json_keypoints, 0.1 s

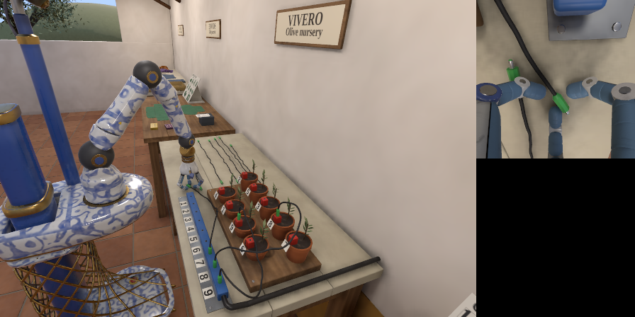R 410 81 3, 1 -1 -100, -78 63 -1, 29, tips 0 -22 132, 20 11 132, -20 11 133. Base. Camera 143 -928 680, 41 79 -45, 89 -45 3
{"arm": {"points": [409.7, 81.8, 122.9, 429.5, 65.1, 3.2, 391.1, 95.9, 2.7], "thumb": [0.0, -21.9, 131.8], "index": [20.0, 11.4, 132.5], "middle": [-20.1, 11.2, 132.8]}, "base": [0.0, 0.0, 0.000]}

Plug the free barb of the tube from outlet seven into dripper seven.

{"arm": {"points": [407.8, 80.1, 119.9, 427.2, 63.9, -0.1, 387.5, 95.3, -0.1], "thumb": [0.0, -22.9, 133.2], "index": [20.4, 11.8, 132.2], "middle": [-20.1, 11.9, 133.2]}, "base": [0.1, -0.2, -0.001]}
